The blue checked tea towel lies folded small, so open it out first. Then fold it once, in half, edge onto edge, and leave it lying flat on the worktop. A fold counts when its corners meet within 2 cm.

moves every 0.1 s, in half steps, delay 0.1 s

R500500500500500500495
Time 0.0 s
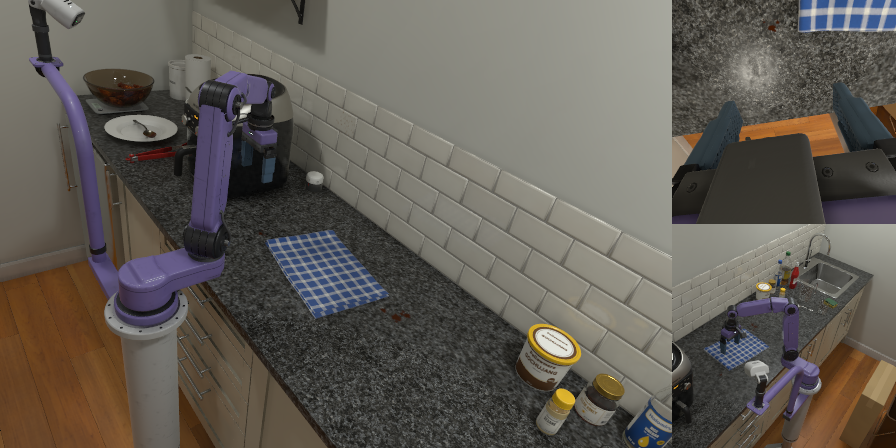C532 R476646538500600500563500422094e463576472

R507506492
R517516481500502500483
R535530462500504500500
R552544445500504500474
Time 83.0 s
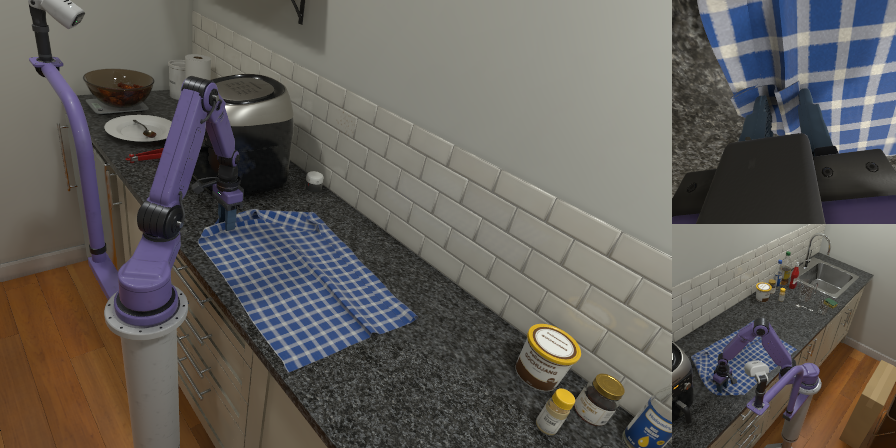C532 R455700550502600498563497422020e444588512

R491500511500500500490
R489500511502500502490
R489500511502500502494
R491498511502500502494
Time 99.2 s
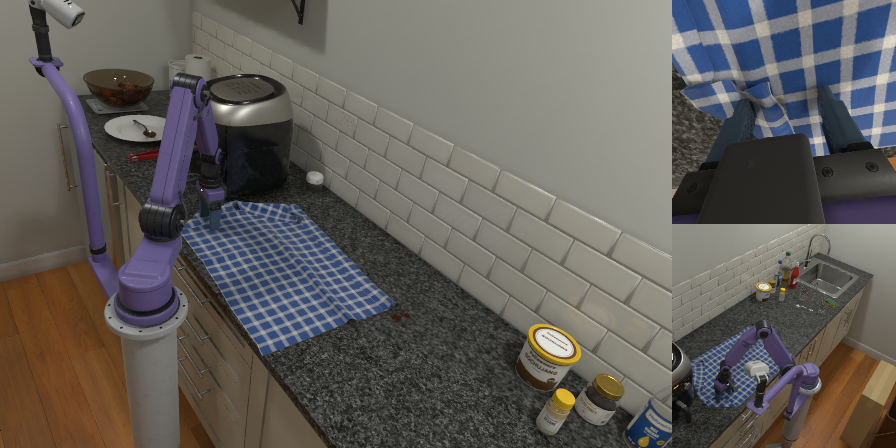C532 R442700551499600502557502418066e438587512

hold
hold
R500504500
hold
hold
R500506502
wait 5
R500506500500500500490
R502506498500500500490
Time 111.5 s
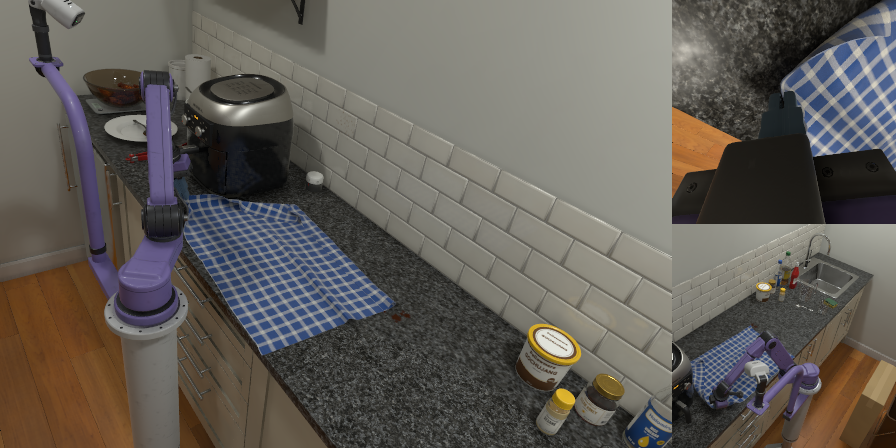C532 R419689562530595511594469512002e419588511

R472514498497466486500
R474516498497466486500e480512505
R478520499499468488500
R484526499499472492500
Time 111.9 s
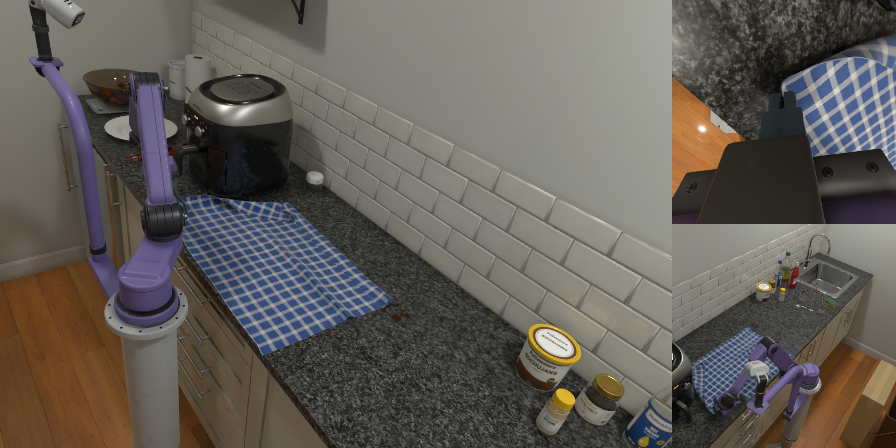C532 R414692562536592517586461534002e415589511

R488524499500482494500
R492520499500490496500
R496512500
hold
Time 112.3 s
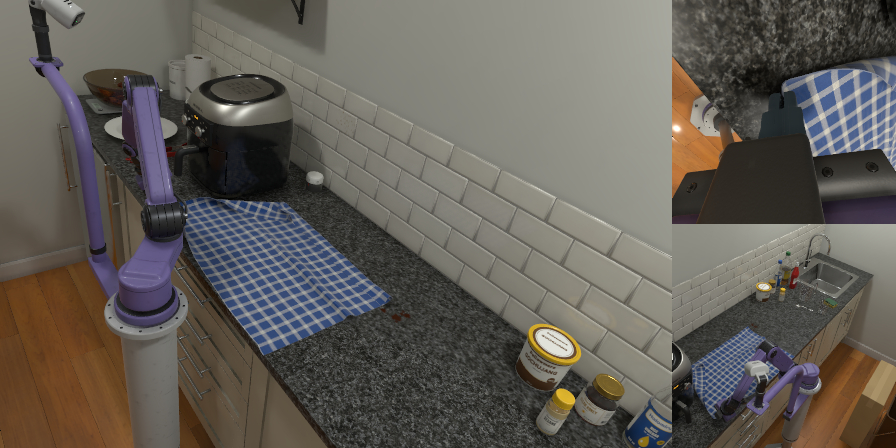C532 R411697562537590521579457544002e411592513

hold
R500502500
hold
R500504500
R500504500
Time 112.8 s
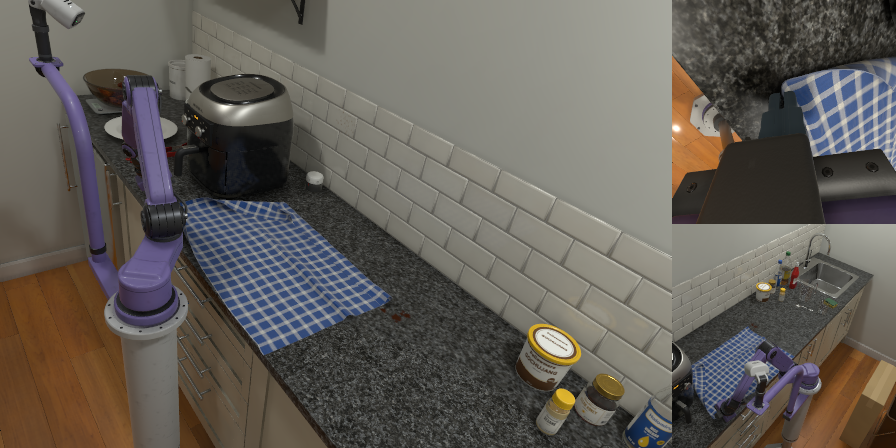C532 R411697562537590521579457544002e411592513

hold
R500502500
hold
hold
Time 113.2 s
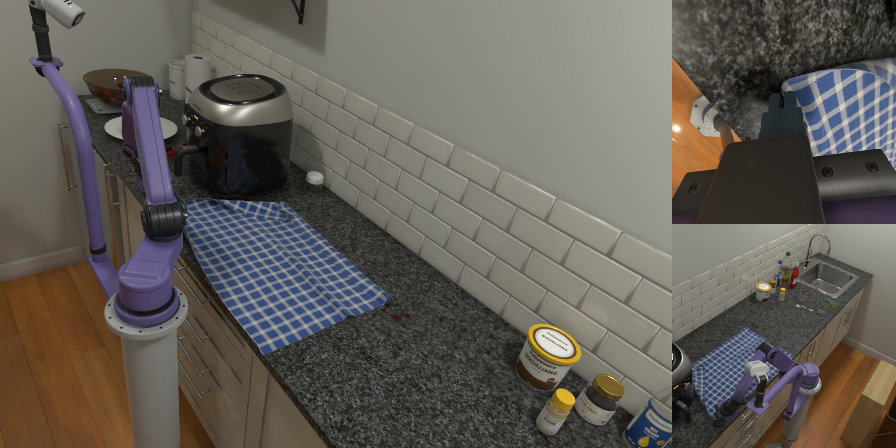C532 R411698562537590521579457544002e411593514

R500500500500500500522
hold
hold
hold
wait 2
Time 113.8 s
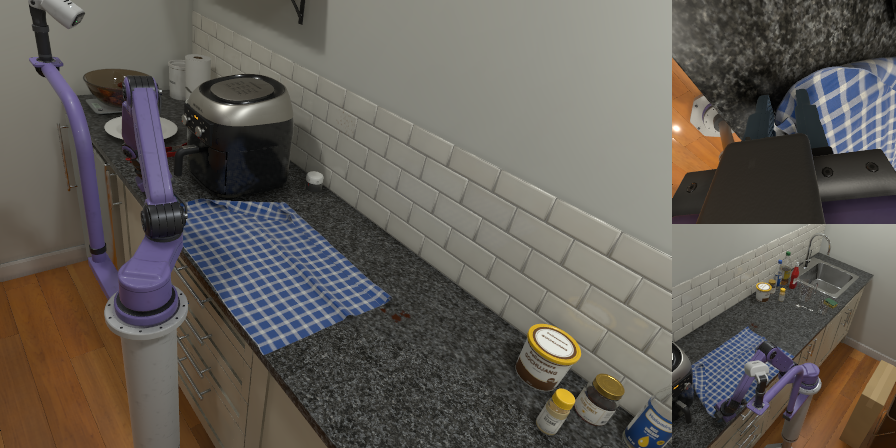C532 R411698562537590521579457544024e411593514

R500498500
R496492498
R492484495
R488470493
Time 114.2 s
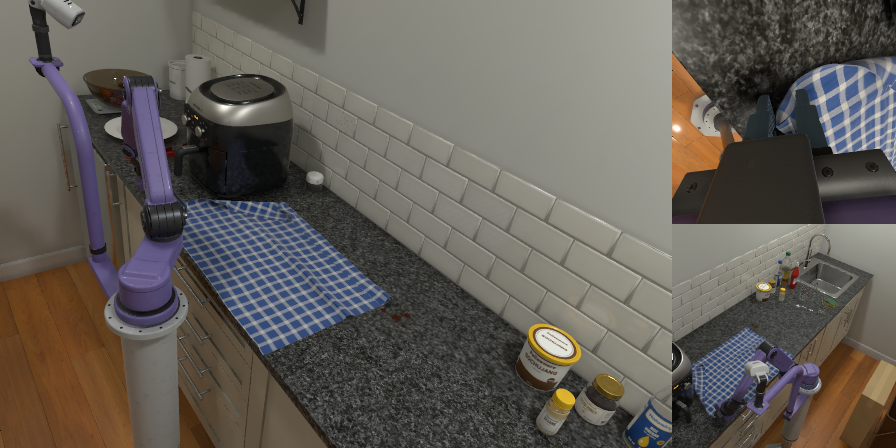C532 R411696562537591521579458544024e411592513

R485460491
R484466493
R490476495
R496488498
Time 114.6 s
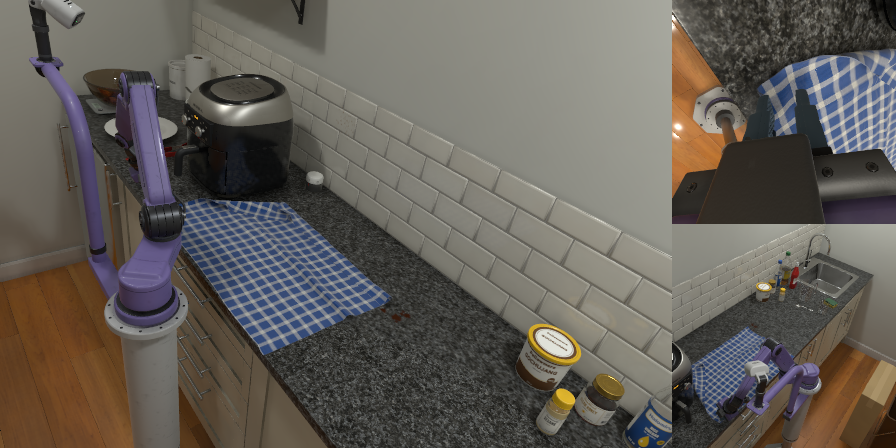C532 R408689560537591521579458544024e411589509

R498496500
hold
hold
R508494499496500506500
R518488497493498512500
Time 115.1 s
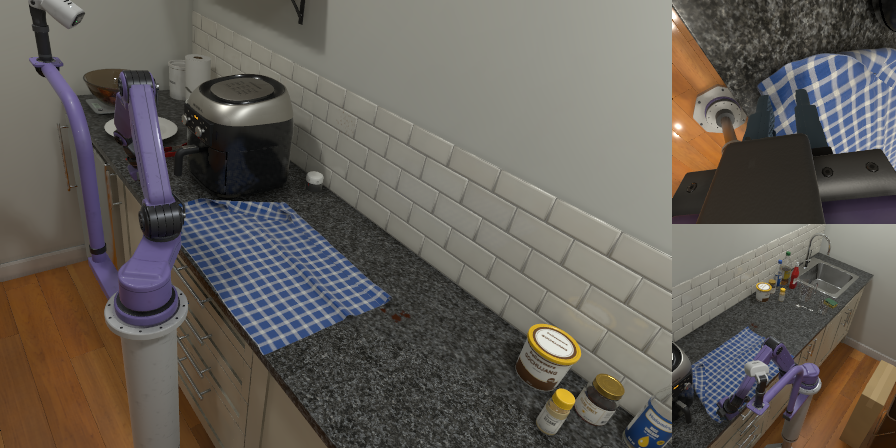C532 R407688560537590521579457544024e411588508

R534478496489496517500
R549474491487494521503
R565478482487494519500
R578486473489494517505
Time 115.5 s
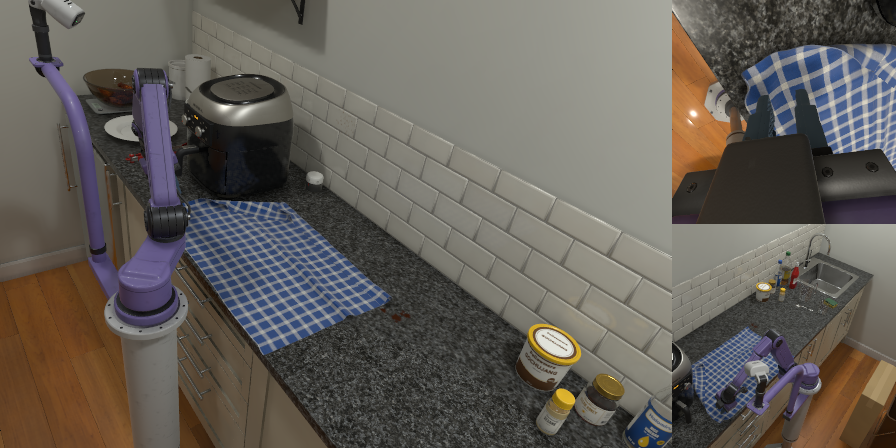C532 R416683558523596513582473550024e425583503

R588492468491494513500
R595494462493494510500
R595496460493494510503
R597496460493494510506
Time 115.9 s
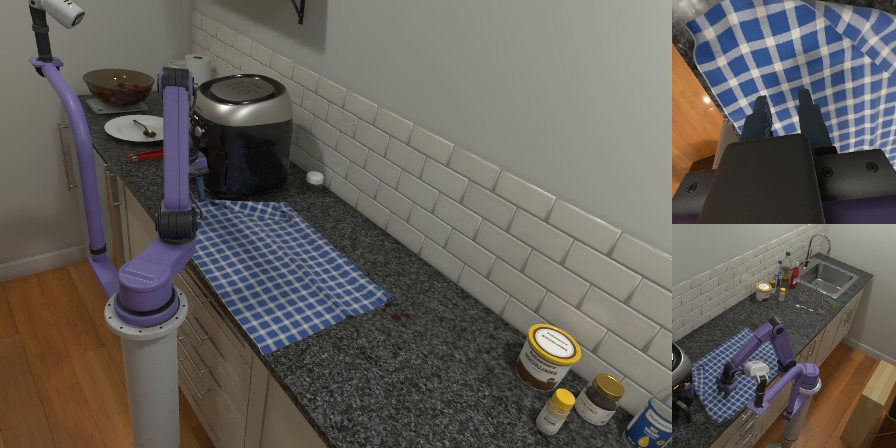C532 R433681552514599508582484554029e436580498

R597496462493494508500
R595496462493492508503
R595498460493492510500
R595498460493494510500
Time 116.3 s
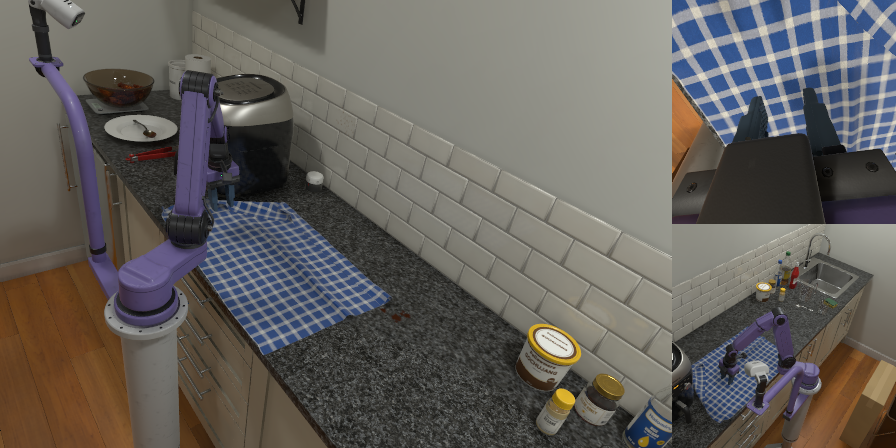C532 R455680544507600504580492559038e450579491

R589496454495494508500
R582496443496494506500
R571500430
R562500418
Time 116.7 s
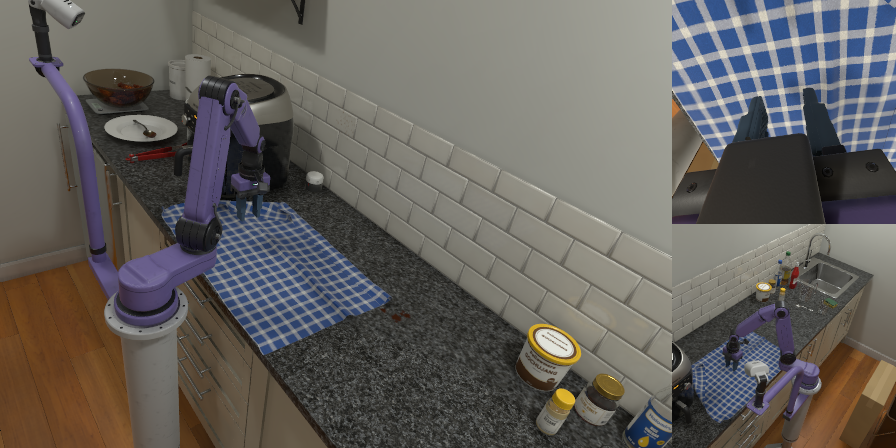C532 R477680531500600500578500563038e463578481

R558500412
R556500411
R554500411
R554502411
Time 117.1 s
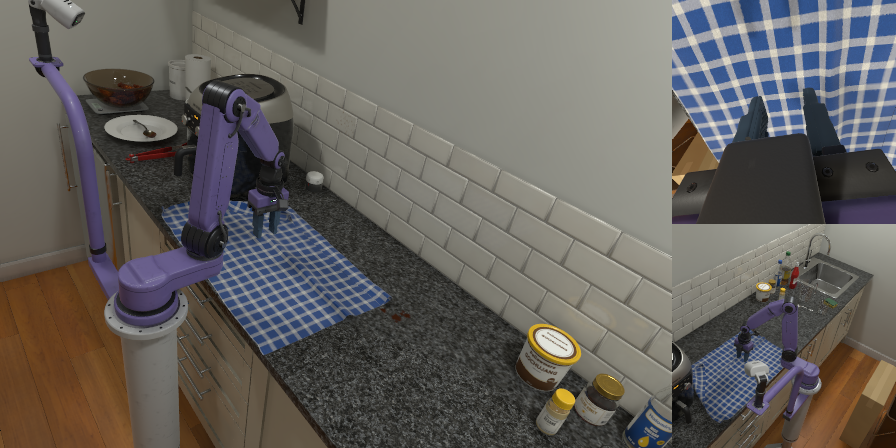C532 R488680514500600500578500563038e465576471

R556508411
R556512411
R554518411
R552522413
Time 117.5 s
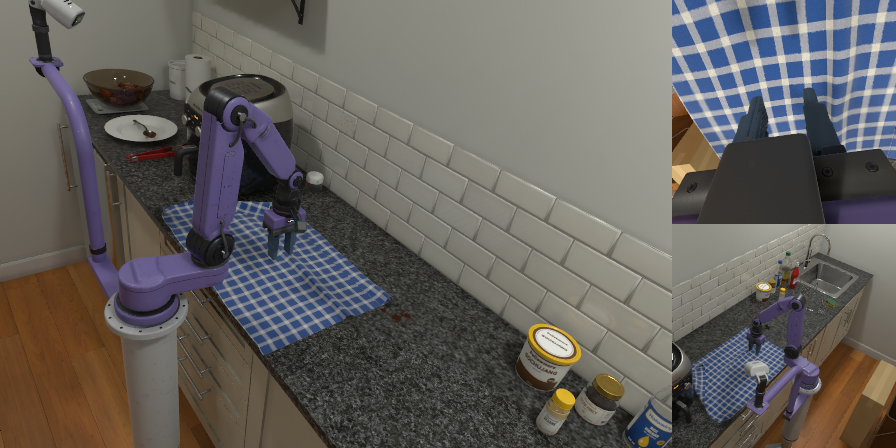C532 R502682492500600500578500563038e471576458

R554524413
R554526413
R552526415
R549524421
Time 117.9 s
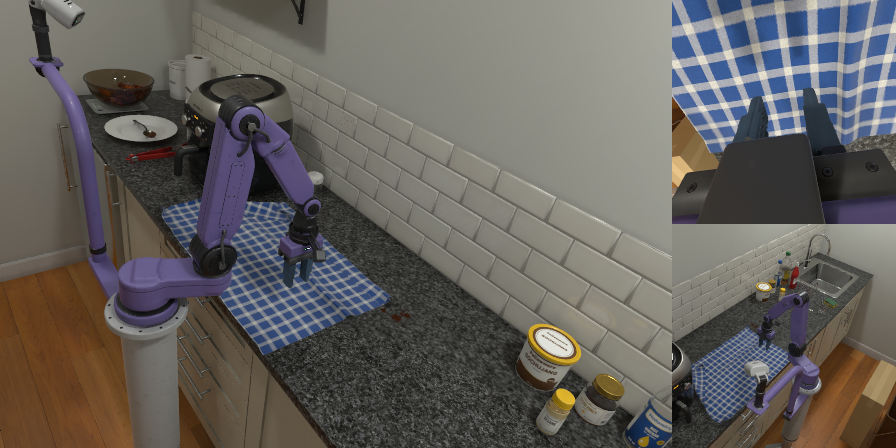C532 R513687475500600500578500563038e478576453

R540518439
R525510460
R513504481
hold
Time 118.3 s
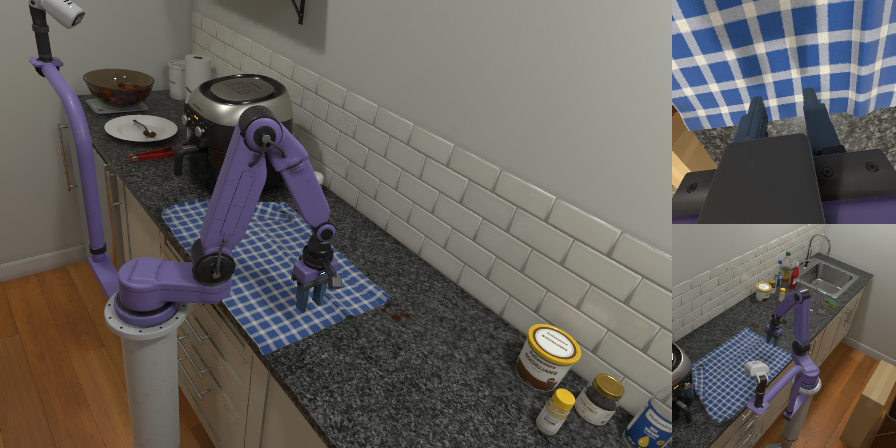C532 R522691462500600500578500563038e486578448

R500500500
hold
hold
R500508502
R500516500
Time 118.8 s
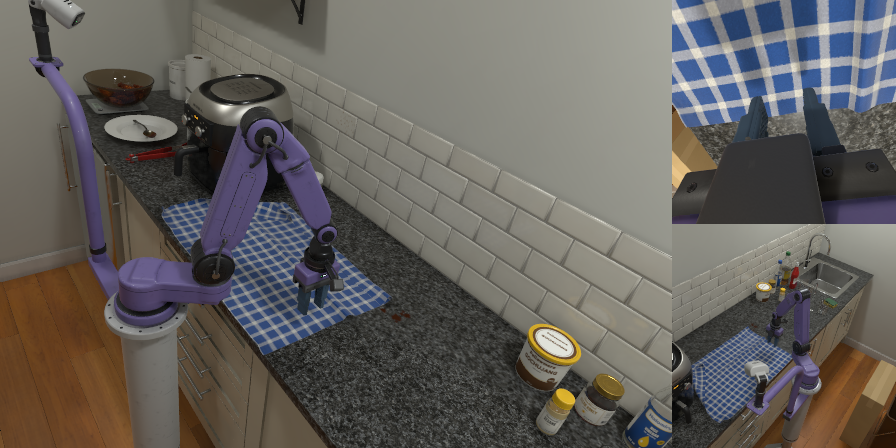C532 R522691461500600500578500563038e486578448

R500526500
R500532500
R500532500
R500526500
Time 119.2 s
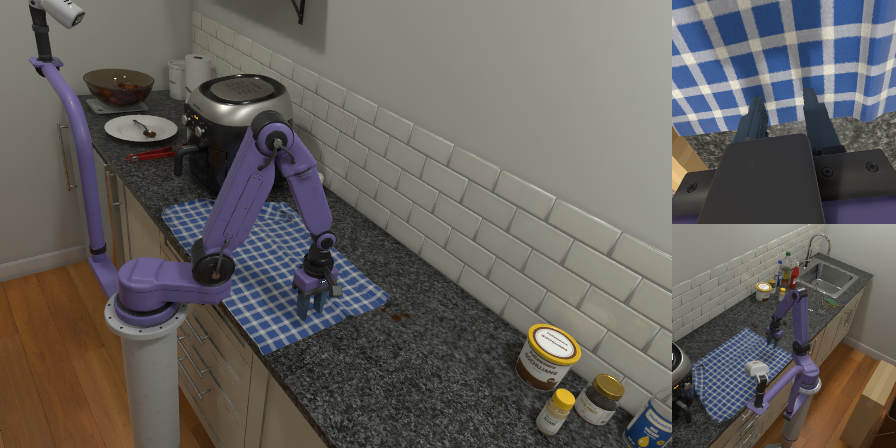C532 R522696461500600500578500563038e492580450

R500516500
R500510500
hold
hold
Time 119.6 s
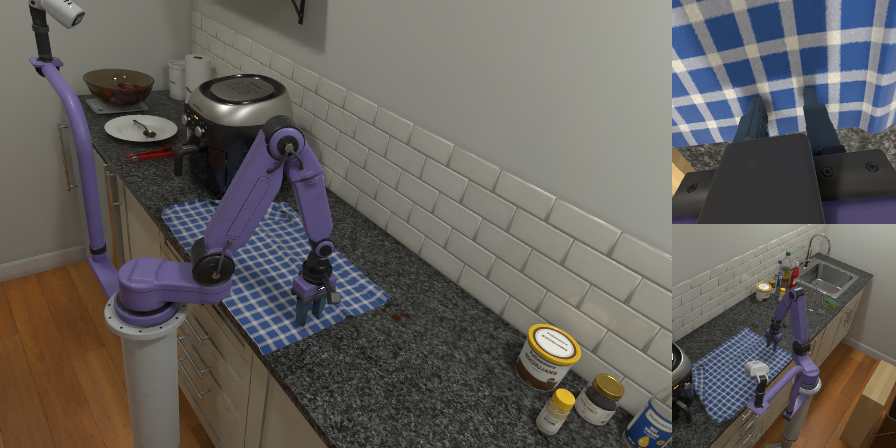C532 R522701461500600500578500563038e496582452

hold
hold
hold
R500502500
R500504500
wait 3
R502504496
R507504490
R515504479
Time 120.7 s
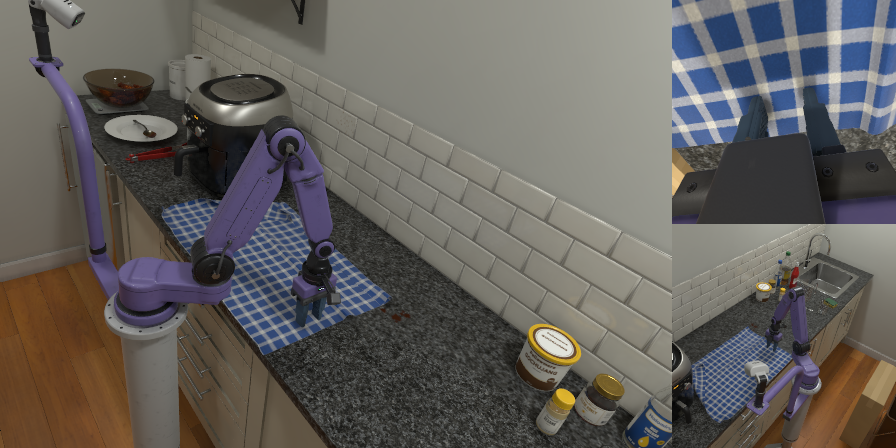C532 R523701460500600500578500563038e497582451

R524504466
R529504456
R531504452500498500500
R531504452
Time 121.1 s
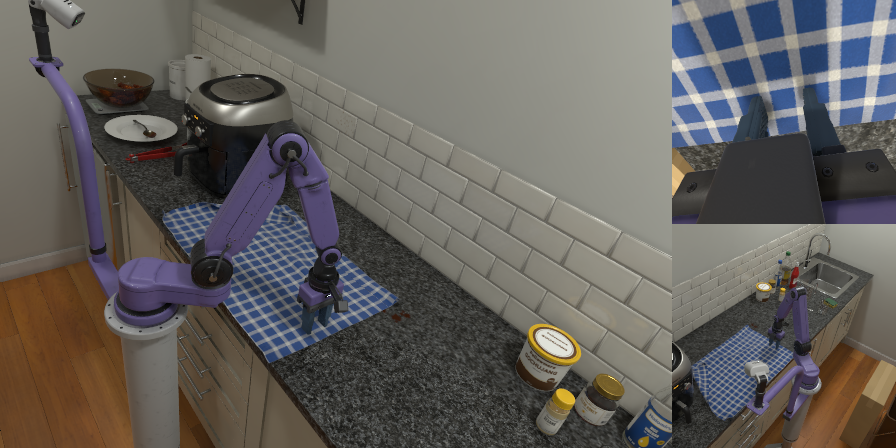C532 R528701453500600500578500563038e500583445

R531504452
R531504452
R533504452500498500500
R533504452
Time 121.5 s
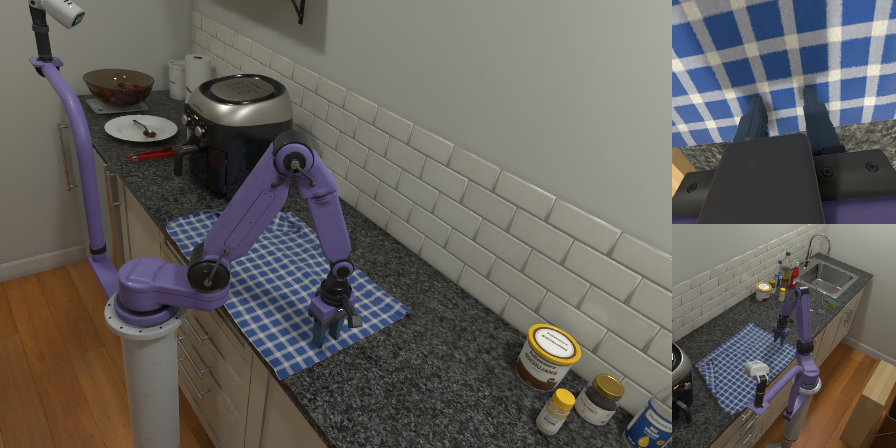C532 R534701444500600500577500564038e502584440

R531504454
R527504462
R518504471
R511504483
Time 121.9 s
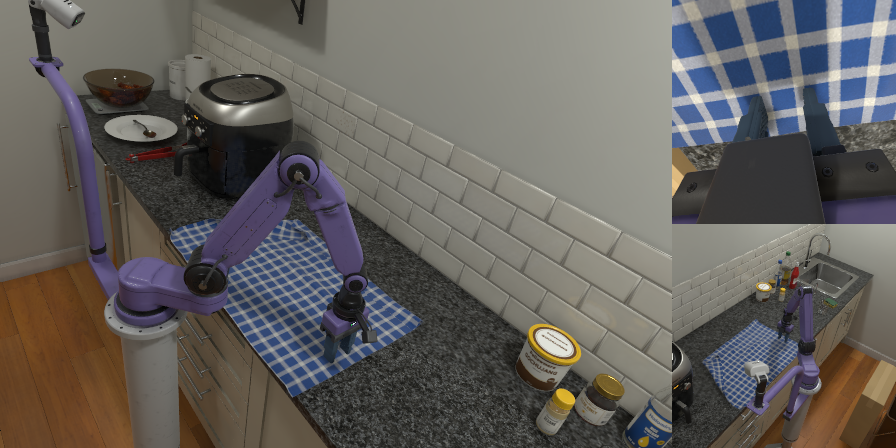C532 R541701435500600500576500564038e505586434

R505504490
hold
hold
hold
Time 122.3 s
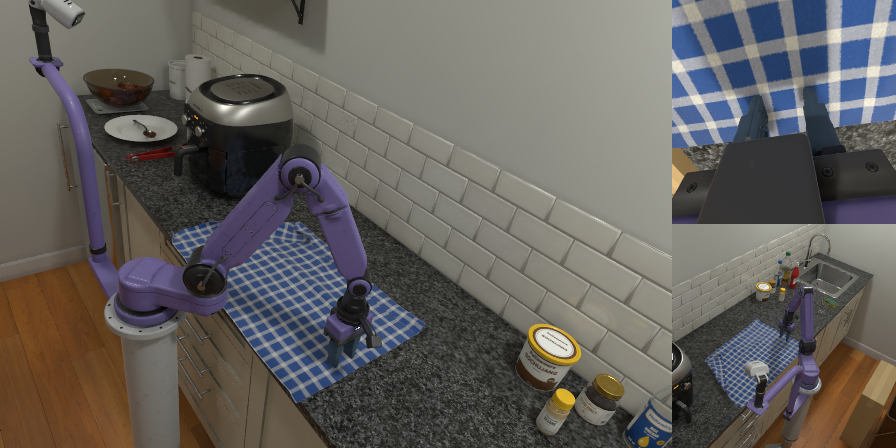C532 R542701433500600500576500565038e506586433

R502492502
R508478505500500500495
R525464514
R544454525500500500482
R566452536
